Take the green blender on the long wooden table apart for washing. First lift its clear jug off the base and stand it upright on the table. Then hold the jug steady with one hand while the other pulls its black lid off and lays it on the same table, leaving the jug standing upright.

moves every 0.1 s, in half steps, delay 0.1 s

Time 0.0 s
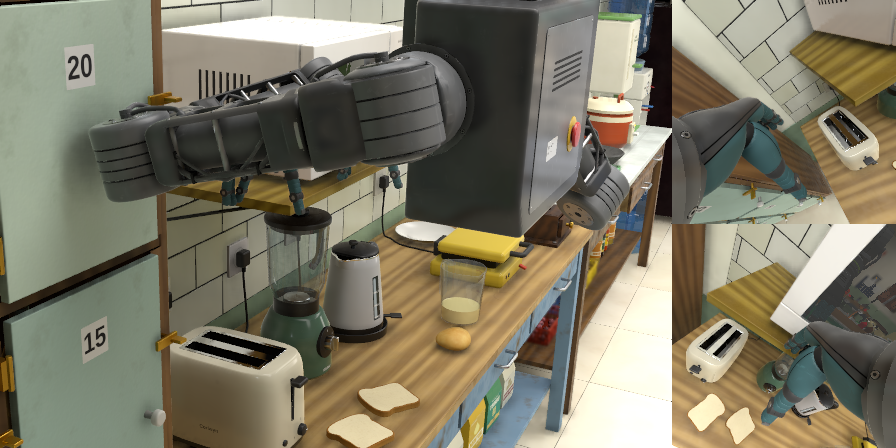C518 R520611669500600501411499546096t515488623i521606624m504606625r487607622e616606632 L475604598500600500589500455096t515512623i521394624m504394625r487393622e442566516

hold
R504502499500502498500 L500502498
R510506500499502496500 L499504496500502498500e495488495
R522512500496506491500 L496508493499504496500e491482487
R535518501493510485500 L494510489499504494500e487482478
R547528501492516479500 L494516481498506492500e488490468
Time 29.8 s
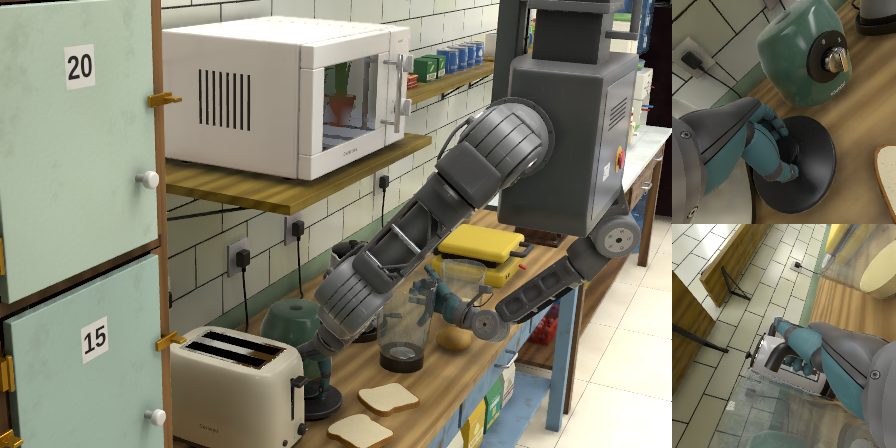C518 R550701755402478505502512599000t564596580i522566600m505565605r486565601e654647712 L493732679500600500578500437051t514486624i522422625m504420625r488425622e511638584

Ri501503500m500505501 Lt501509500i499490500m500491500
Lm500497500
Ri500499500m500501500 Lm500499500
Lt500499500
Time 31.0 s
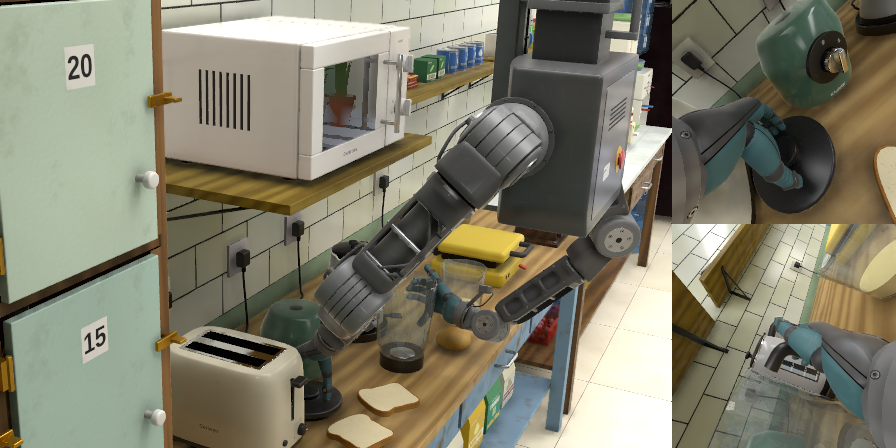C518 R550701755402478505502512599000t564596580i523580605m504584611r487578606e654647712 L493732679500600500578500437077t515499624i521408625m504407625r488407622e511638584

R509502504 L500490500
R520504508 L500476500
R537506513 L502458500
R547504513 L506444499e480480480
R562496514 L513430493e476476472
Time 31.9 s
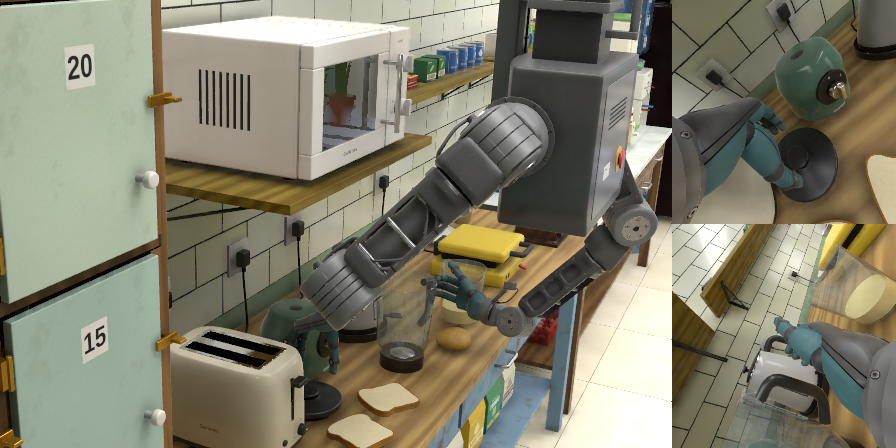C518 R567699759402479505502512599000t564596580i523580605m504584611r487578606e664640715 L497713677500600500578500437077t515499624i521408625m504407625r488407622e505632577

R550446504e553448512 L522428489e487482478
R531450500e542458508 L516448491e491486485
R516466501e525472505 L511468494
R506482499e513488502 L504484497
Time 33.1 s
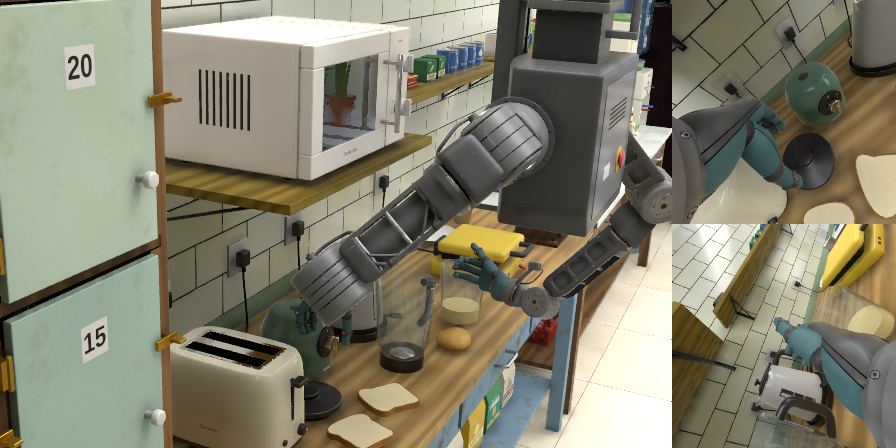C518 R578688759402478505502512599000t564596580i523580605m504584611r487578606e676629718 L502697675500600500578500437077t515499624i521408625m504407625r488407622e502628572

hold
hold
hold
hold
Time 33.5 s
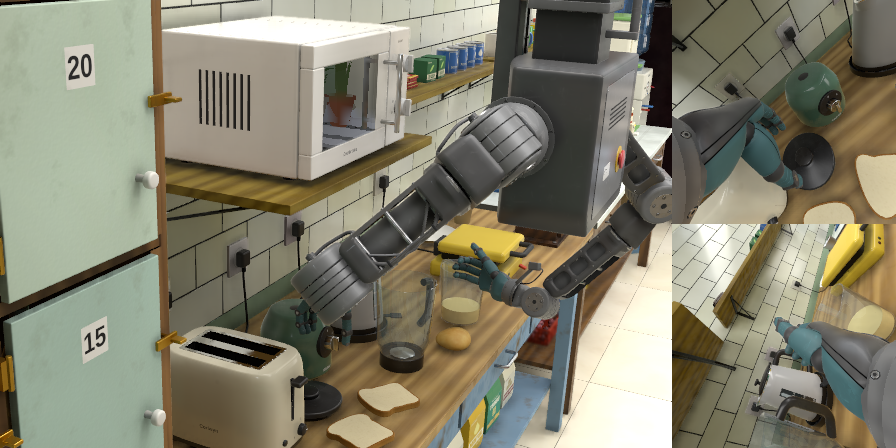C518 R578688759402478505502512599000t564596580i523580605m504584611r487578606e676629718 L502697675500600500578500437077t515499624i521408625m504407625r488407622e502628572

done
